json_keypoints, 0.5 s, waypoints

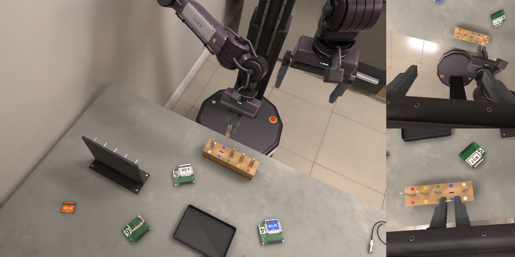R 487 -18 154, 50 -8 -87, -16 -99 0, 12. L 504 123 446, 0 0 -100, 0 -100 0, 110. Base. Camera 968 9 962, -48 -15 -87, -33 94 2
{"right": {"points": [427.5, -8.2, 257.9, 489.5, -2.3, 154.1, 484.4, -33.7, 154.1]}, "left": {"points": [504.6, 122.6, 566.1, 504.5, 57.7, 446.0, 504.5, 187.7, 446.2]}, "base": [0.0, 0.0, 0.000]}

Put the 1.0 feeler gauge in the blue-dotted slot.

{"right": {"points": [455.2, -14.0, 222.2, 515.7, -13.3, 118.1, 512.8, -33.1, 118.2]}, "left": {"points": [504.6, 121.7, 566.4, 504.5, 56.8, 446.3, 504.5, 186.8, 446.5]}, "base": [0.2, 0.2, 0.000]}
